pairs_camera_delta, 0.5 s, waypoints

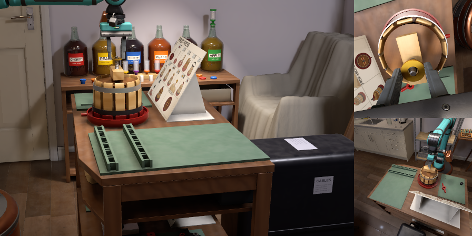R -224 -231 1886, -1 96 29, -97 5 -22, 38. Camera 594, 1 -95 -30

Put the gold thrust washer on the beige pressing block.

position x=+0 y=+13 z=+5 grip=-10
